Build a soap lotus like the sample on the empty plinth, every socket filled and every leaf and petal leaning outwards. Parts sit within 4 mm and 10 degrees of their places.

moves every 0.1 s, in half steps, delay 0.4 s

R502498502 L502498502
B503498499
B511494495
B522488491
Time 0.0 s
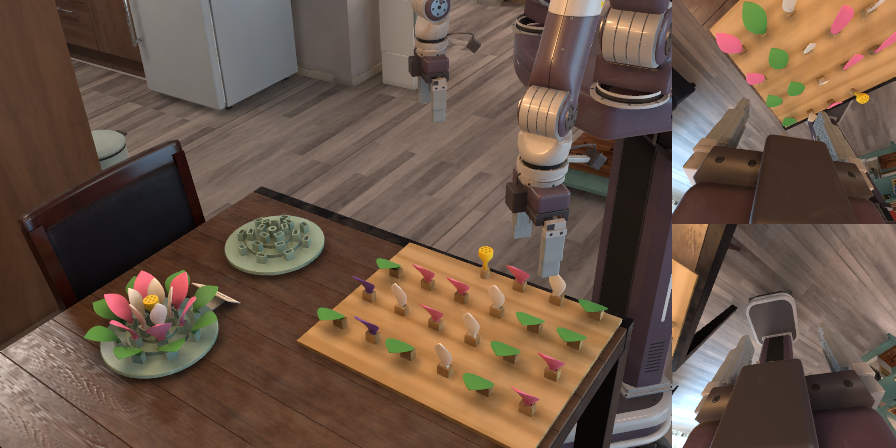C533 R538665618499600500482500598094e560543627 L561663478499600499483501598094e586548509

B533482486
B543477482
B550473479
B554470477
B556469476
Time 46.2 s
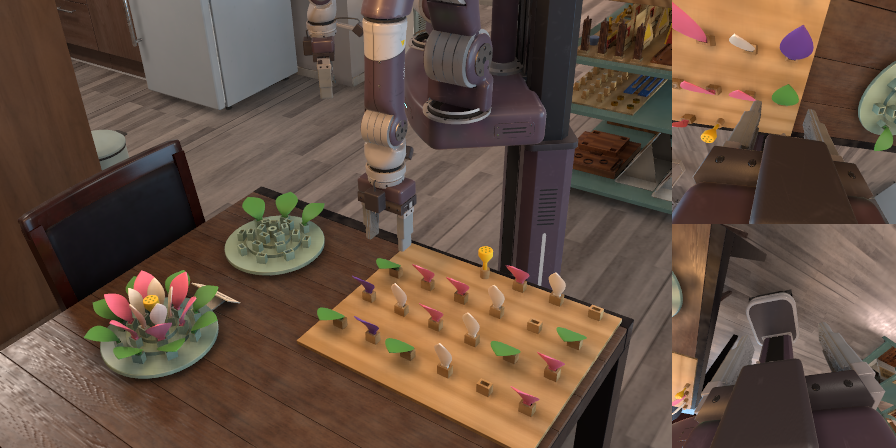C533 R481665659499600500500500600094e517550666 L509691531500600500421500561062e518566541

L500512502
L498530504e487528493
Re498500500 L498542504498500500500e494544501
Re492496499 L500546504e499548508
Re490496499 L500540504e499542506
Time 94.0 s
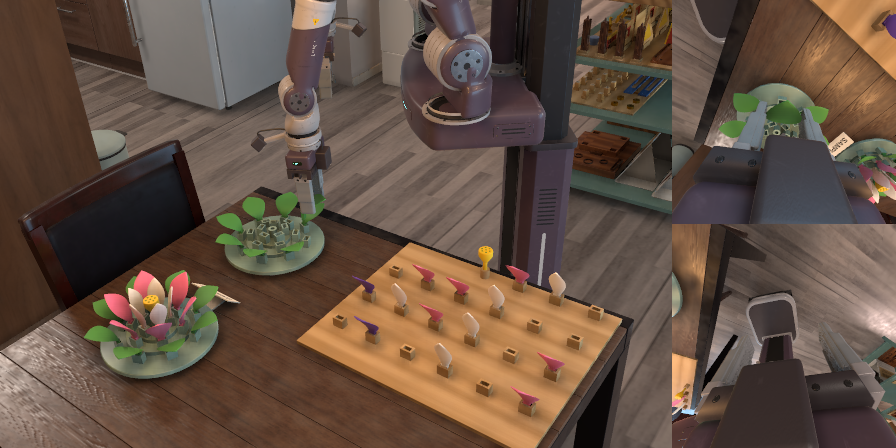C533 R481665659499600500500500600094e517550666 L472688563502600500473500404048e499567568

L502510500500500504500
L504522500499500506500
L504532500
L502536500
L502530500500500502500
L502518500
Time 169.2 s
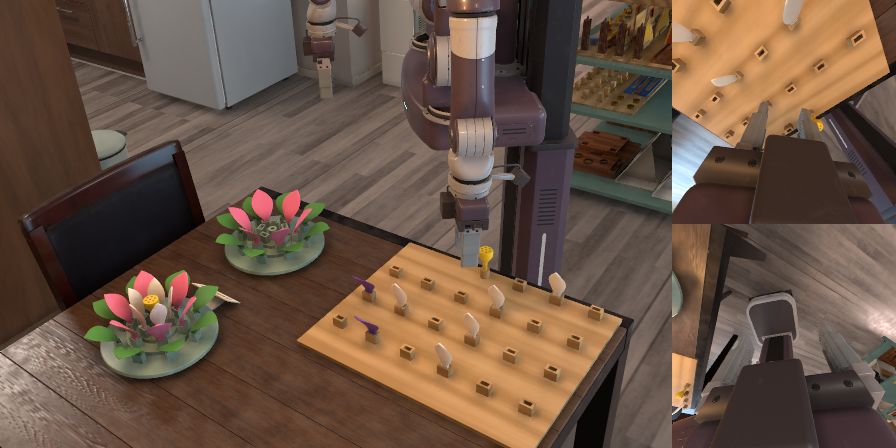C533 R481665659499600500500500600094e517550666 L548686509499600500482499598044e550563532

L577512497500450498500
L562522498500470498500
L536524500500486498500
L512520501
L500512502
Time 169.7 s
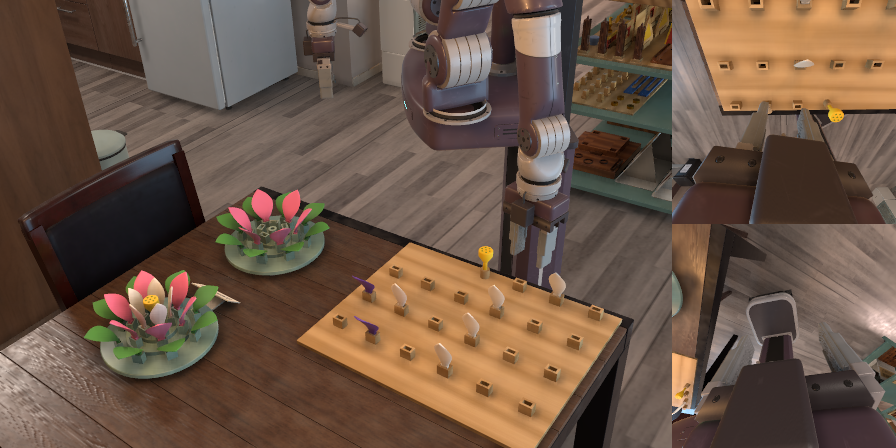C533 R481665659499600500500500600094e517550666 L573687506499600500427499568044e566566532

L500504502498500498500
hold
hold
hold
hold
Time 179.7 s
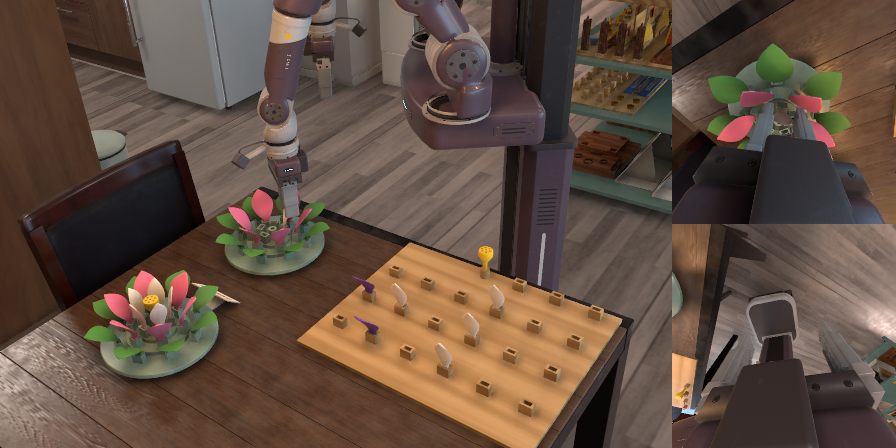C533 R481665659499600500500500600094e517550666 L460696572500600498530498405030e488574574

L502498500500500500504
hold
hold
hold
hold
L502482500
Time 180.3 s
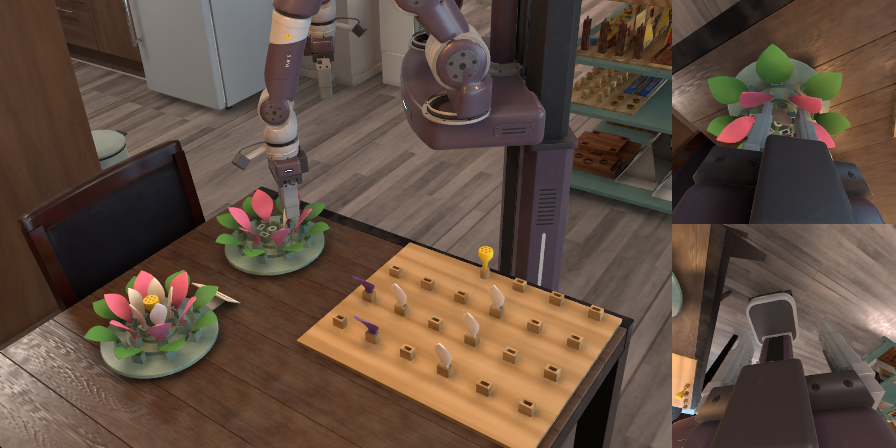C533 R481665659499600500500500600094e517550666 L460696572500600498530498405034e488574574

L504464498
L515444485500494500500
L531436469500484500510
L543454452500460500500
L550480443500436498500
L550498443500426498500
L549502447500424498500
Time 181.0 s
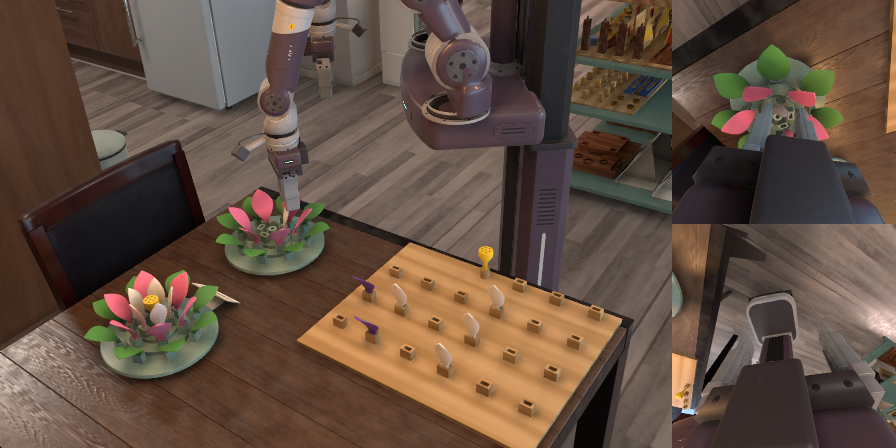C533 R481665659499600500500500600094e517550666 L462687570500600498533498405034e495566572

L549502449498424500500
L549500449498424500500
L553502447498422498500
L556502445498422498500
L556502445498424500500
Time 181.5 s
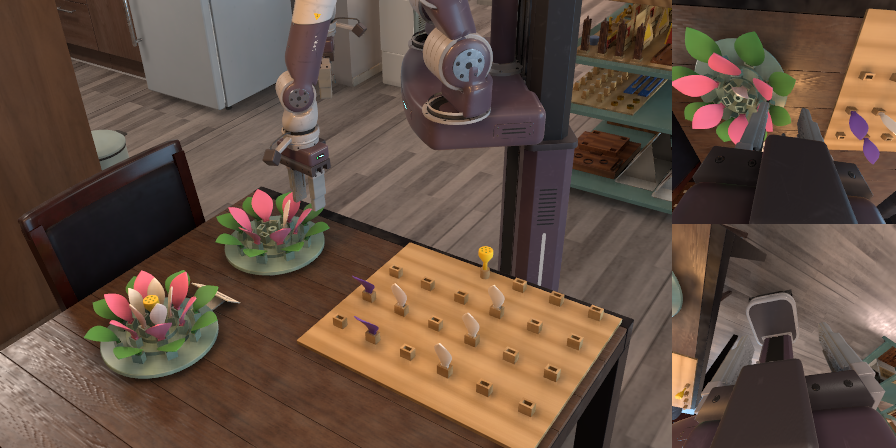C533 R481665659499600500500500600094e517550666 L474683555501600500580499440044e502562563

L558502445498424500500
L561502448498424498500
L563500448498422498500
L563500448498422500500
L567502448498424500500
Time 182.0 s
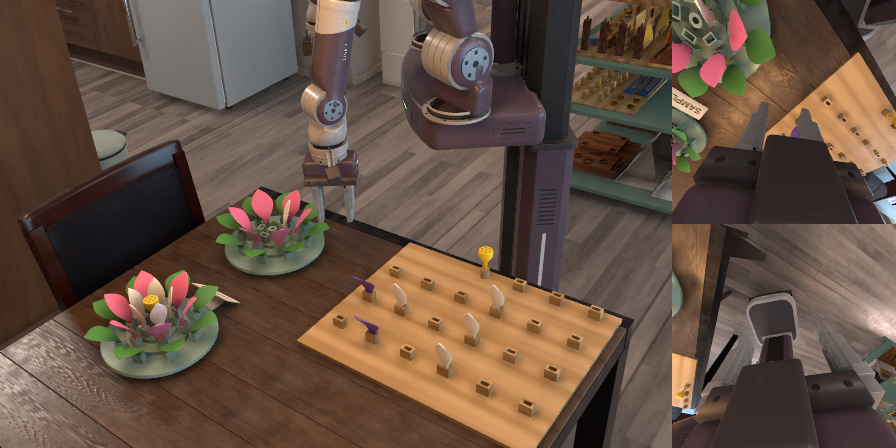C533 R481665659499600500500500600094e517550666 L489684539500600500599500512044e509562553

L569502451498424498500
L571502453498424498500
L571502455498424498500
L571502457498424498500
L570502461500422498500
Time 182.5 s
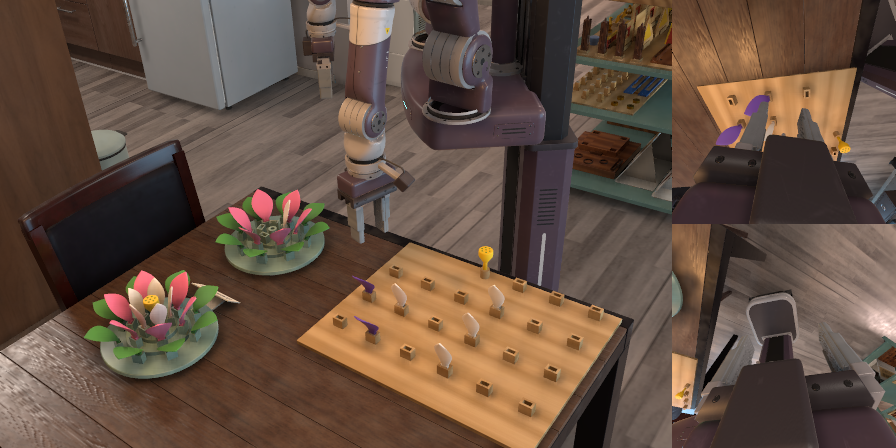C533 R481665659499600500500500600094e517550666 L504685527500600501573500568044e520562543

L572502463500422498500
L570502465498424498500
L568502466498424498500
L567502468498424498500
L567502470498424498500
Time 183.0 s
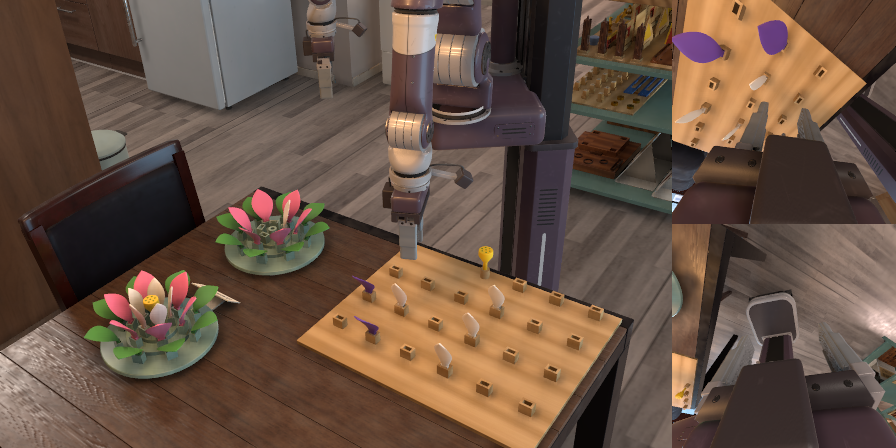C533 R481665659499600500500500600094e517550666 L524686514499600501505499600044e532562535

L569502469498424498500
L571504469500430498500
L567514470500448498500
L557522475500468498500
L533526487500484498500
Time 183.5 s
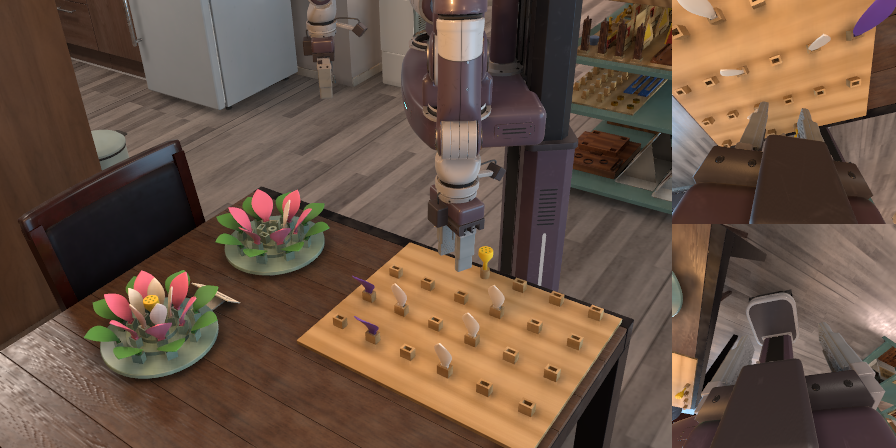C533 R481665659499600500500500600094e517550666 L542686505499600500440499580044e544564530

L512522497
hold
L500502502
hold
hold
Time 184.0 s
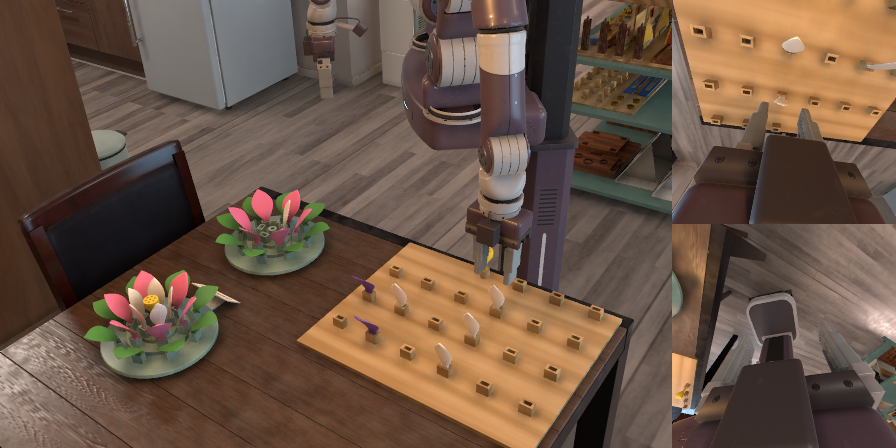C533 R481665659499600500500500600094e517550666 L553691500499600501421499561044e552569525

L500508500498500500500
L498518502496502500500
L498528502
L498534504
L500532502
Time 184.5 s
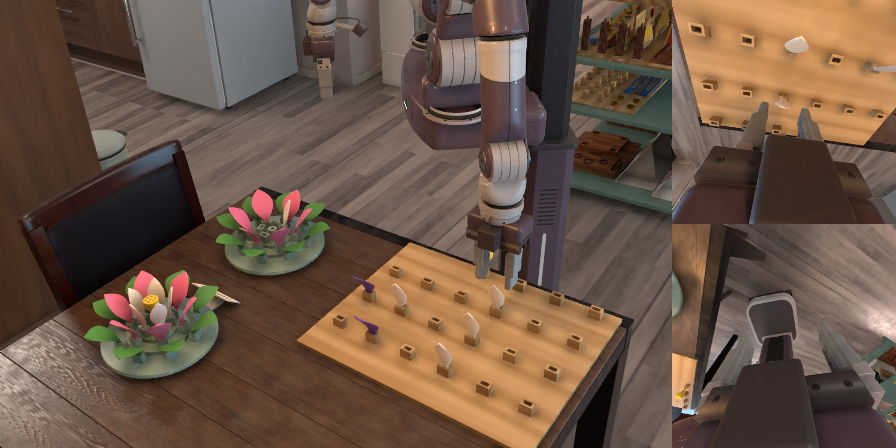C533 R481665659499600500500500600094e517550666 L553693499500600500421500561044e551570524

L500524502
L500512502
hold
hold
L502498502498500500460
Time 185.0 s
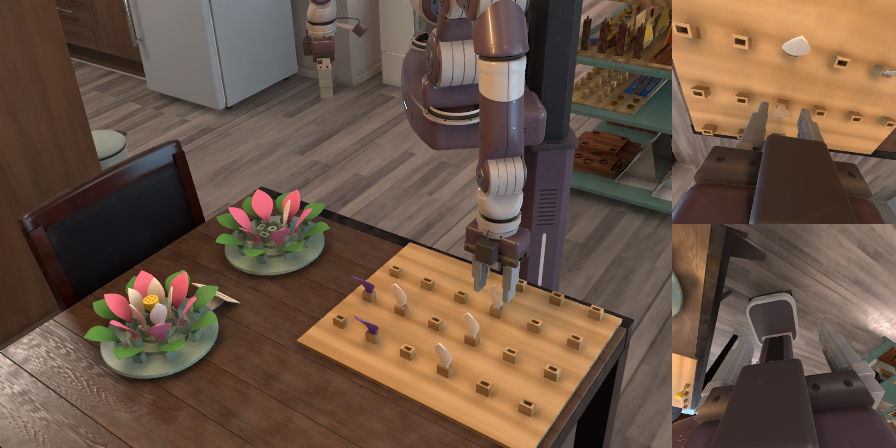C533 R481665659499600500500500600094e517550666 L553701500500600499421501562044e552577520

L502498502498500500460
L500498502500500500461
hold
hold
hold
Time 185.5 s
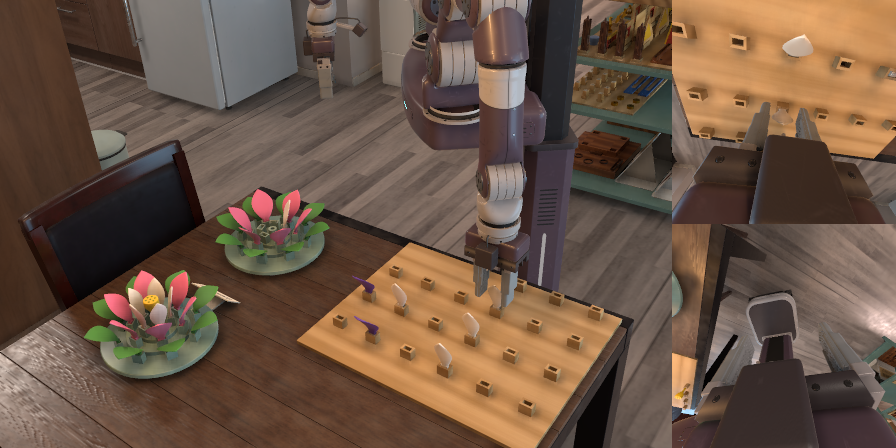C533 R481665659499600500500500600094e517550666 L553702500500600498421501562030e552577520

hold
hold
L500496502
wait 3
L500482502
L500462502
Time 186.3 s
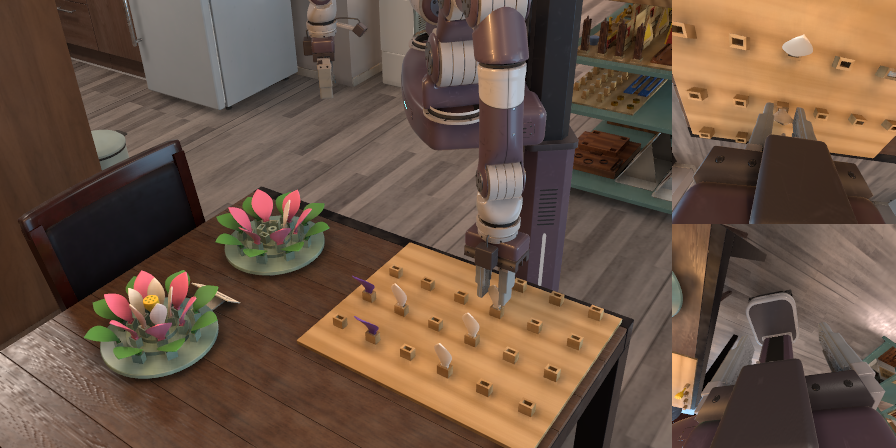C533 R481665659499600500500500600094e517550666 L553701500500600498421501562030e551577520

L500438502
L496420504
L479406512500504500500
L455406524502512500500
L426434537502534500500
L403468549502556500500
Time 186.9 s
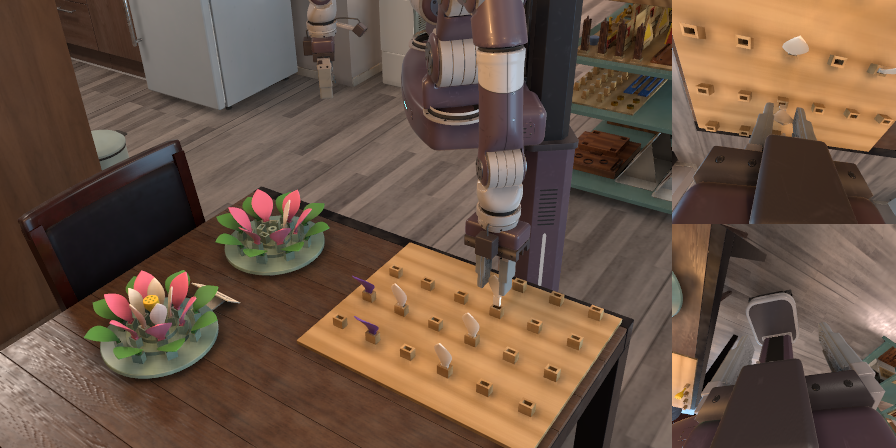C533 R481665659499600500500500600094e517550666 L552692500500600498421501562030e551567527

L392488556502570500500
L390492558502576502500
L389492562504576502500
L389492566504576502500
L389492569502574504500
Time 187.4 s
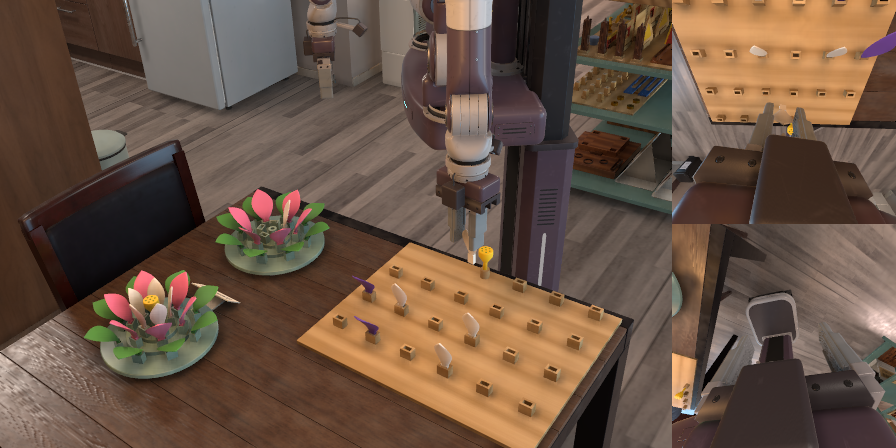C533 R481665659499600500500500600094e517550666 L532675510501600498448503586030e539556542

L392492574504572504500
L396492578504572502500
L399494583504572502500
L401494587504574502500
L405492589504576502500
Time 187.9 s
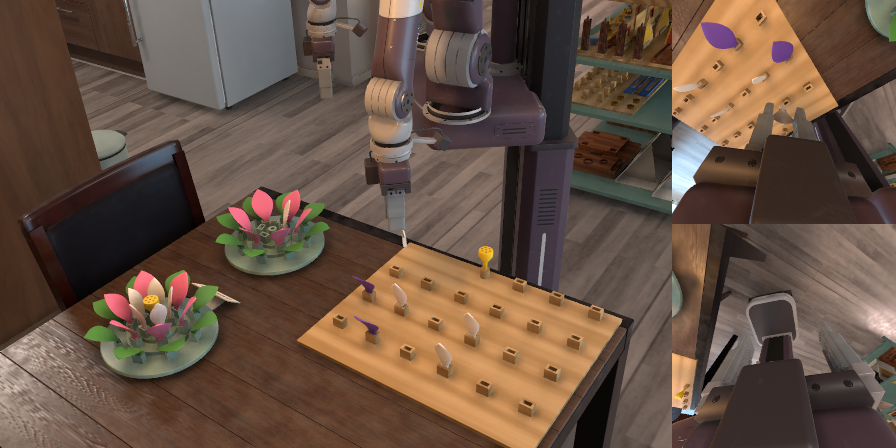C533 R481665659499600500500500600094e517550666 L506674525500600498507502600030e524554552

L409492590504576502500
L415492592504576502500
L419492591504578502500
L421492587504578502500
L423492587502576500500
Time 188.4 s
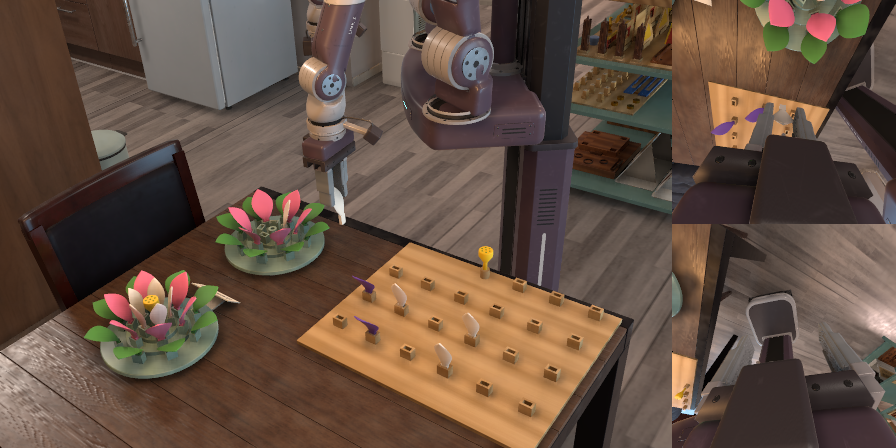C533 R481665659499600500500500600094e517550666 L477672549500600499572501569030e512555563

L428494583502568500500
L439506570502548502500
L453516554502526502500
L475520530
L493520511502504502500
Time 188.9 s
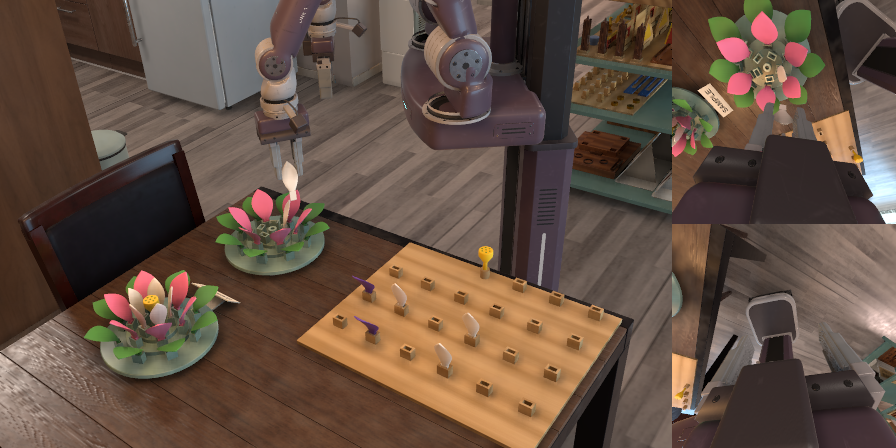C533 R481665659499600500500500600094e517550666 L458670570501600500599499514030e501559575

L500512502
hold
hold
hold
hold
